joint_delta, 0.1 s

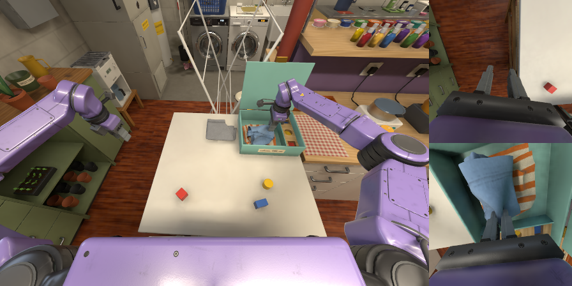R joints 87 44 87 75 58 102 -85, 598 -284 107, 0 0 -100, 99 -10 0, 11. L joints 88 79 99 110 55 108 -22, 480 373 192, 13 -4 -99, -31 -95 -1, 33. Torso joints 806. Base. Head 0 55. Camera 122 0 651, 57 0 -82, 0 -100 0

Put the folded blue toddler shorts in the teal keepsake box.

R487475499440507481475495 B500500500 E501500
